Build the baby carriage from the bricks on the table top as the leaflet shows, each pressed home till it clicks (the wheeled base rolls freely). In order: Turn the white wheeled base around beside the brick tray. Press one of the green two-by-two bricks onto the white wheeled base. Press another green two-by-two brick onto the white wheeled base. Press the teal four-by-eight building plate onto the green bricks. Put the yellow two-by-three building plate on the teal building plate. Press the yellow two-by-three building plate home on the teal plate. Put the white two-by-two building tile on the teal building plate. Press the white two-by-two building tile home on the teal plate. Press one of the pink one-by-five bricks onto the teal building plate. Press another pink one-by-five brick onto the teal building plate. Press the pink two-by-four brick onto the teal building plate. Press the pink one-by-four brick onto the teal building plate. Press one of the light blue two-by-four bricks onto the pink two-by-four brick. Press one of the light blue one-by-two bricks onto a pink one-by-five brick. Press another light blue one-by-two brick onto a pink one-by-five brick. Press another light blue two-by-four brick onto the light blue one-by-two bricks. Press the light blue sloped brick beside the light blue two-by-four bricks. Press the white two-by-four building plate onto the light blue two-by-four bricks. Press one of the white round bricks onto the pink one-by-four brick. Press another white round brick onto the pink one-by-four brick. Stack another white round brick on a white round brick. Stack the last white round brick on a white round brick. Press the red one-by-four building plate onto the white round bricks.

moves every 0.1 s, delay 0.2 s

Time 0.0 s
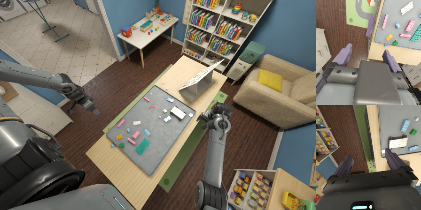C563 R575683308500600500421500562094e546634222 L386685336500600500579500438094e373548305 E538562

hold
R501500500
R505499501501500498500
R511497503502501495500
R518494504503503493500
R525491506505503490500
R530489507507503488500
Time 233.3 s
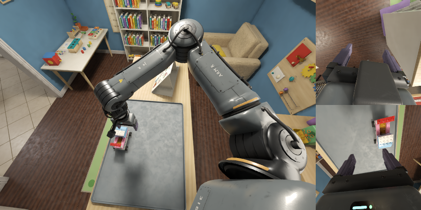C557 R460648310500600501401500513080e521551340 L400687115500600500558500582094e432549104 E445558

hold
hold
hold
hold
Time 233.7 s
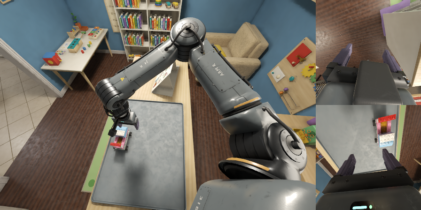C558 R461648310500600501401500513080e521550340 L400687115500600500558500582094e432549104 E445558

hold
hold
hold
hold
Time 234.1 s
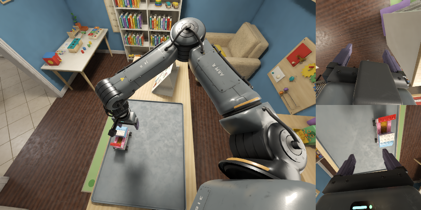C558 R461648310500600501401500513080e521550340 L400687115500600500558500582094e432549104 E445558

done
